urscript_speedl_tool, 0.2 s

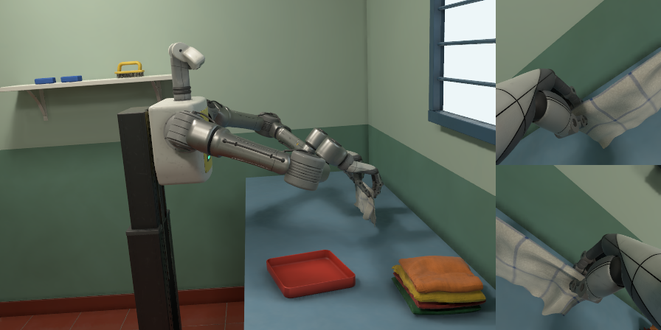R 412 525 1714, 21 98 1, 98 -21 6, 0, tips 18 46 133, 25 61 135, 6 61 134, -11 56 132. L 407 526 1927, 21 98 0, -98 21 -1, 0, tips 18 -45 133, 25 -60 135, 6 -61 135, -11 -56 131. Base. Camera 1482, -2 22 98, 100 7 0

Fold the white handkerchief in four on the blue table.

speedl(in_tool([-0.054, 0.047, 0.008, -0.22, 0.03, -0.12]), a=5) # right
rq_move(255) # right
set_thumb([0.000, 0.000, 0.000]) # right
set_index([0.000, 0.000, 0.000]) # right
set_middle([0.000, 0.000, 0.000]) # right
set_ring([0.000, 0.000, 0.000]) # right
speedl(in_tool([0.056, -0.024, -0.003, 0.22, -0.08, -0.16]), a=5) # left
rq_move(255) # left
set_thumb([0.000, 0.000, 0.000]) # left
set_index([0.000, 0.000, 0.000]) # left
set_middle([0.000, 0.000, 0.000]) # left
set_ring([0.000, 0.000, 0.000]) # left
set_base([0.000, 0.000, 0.00])
